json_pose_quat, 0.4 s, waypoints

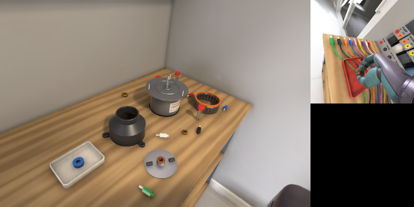R 563 535 52, 0 -2 -100, 80 60 -1, 23, tips 14 29 124, 24 66 125, 6 66 126, -10 43 56, -22 42 51. Base. Camera 270 207 483, 42 -70 -58, -82 -56 8
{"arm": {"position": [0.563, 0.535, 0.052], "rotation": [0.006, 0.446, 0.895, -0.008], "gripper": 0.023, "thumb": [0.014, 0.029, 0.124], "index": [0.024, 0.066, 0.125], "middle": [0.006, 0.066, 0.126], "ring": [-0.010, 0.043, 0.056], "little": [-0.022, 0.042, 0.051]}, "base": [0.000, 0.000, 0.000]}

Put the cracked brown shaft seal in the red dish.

{"arm": {"position": [0.564, 0.523, 0.024], "rotation": [-0.001, 0.377, 0.926, -0.001], "gripper": 0.007, "thumb": [0.018, 0.058, 0.112], "index": [0.022, 0.048, 0.119], "middle": [0.006, 0.054, 0.122], "ring": [-0.010, 0.044, 0.056], "little": [-0.021, 0.042, 0.051]}, "base": [0.000, -0.001, 0.000]}
